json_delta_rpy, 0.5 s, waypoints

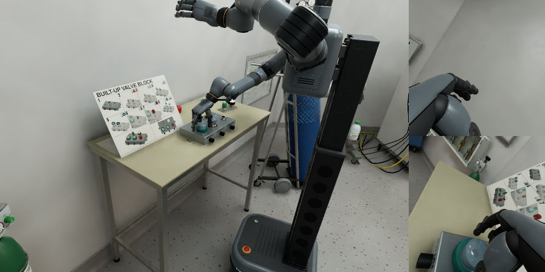R 480 69 921, 0 -1 -100, 64 77 0, 51, tips 17 0 124, 28 92 125, 6 44 74, -13 40 67. L 494 165 1439, 74 -64 -21, -67 -67 -33, 96, tips 17 13 122, 29 -106 123, 6 -107 125, -18 -107 121. Base. Camera 30 1163 1493, 32 -82 -47, -92 -39 5

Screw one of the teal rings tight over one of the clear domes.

{"right": {"position": {"x": -0.3, "y": 3.5, "z": -0.6}, "rotation": {"roll": 0.1, "pitch": 0.6, "yaw": 49.6}, "thumb": {"thumb_x": 0.1, "thumb_y": 0.0, "thumb_z": 0.0}, "index": {"index_x": -0.4, "index_y": 0.2, "index_z": -0.6}, "middle": {"middle_x": 0.0, "middle_y": 0.2, "middle_z": 1.5}, "ring": {"ring_x": -0.1, "ring_y": 0.0, "ring_z": -0.2}}, "left": {"position": {"x": 0.0, "y": 1.3, "z": 0.0}, "rotation": {"roll": -0.1, "pitch": 0.0, "yaw": 0.0}}}
